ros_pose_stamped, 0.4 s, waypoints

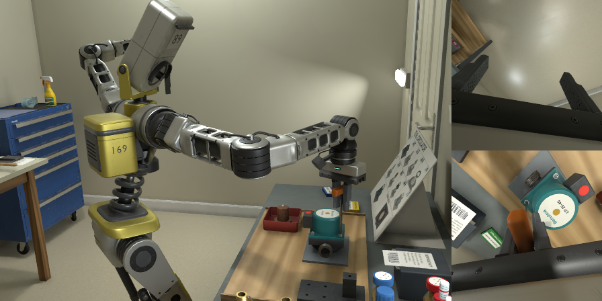R 380 -517 168, 0 0 -100, -21 98 0, 17. L 311 448 404, 0 0 -100, 0 100 0, 110. Base. Camera -445 -1285 615, 51 82 -25, 85 -53 -4
right_pose: {position: {x: 0.3800, y: -0.5168, z: 0.1677}, orientation: {x: 0.106, y: -0.994, z: -0.001, w: 0.000}}
right_gripper: {position: 0.0172}
left_pose: {position: {x: 0.3109, y: 0.4483, z: 0.4036}, orientation: {x: -0.002, y: 1.000, z: 0.000, w: 0.000}}
left_gripper: {position: 0.1100}
base: {forward: 0.0000, left: 0.0000, turn_left: 0.000}

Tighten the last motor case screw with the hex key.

right_pose: {position: {x: 0.3799, y: -0.5166, z: 0.1722}, orientation: {x: 0.162, y: -0.987, z: 0.000, w: 0.000}}
right_gripper: {position: 0.0004}
left_pose: {position: {x: 0.3109, y: 0.4481, z: 0.4037}, orientation: {x: -0.002, y: 1.000, z: 0.000, w: 0.000}}
base: {forward: 0.0000, left: 0.0000, turn_left: 0.001}
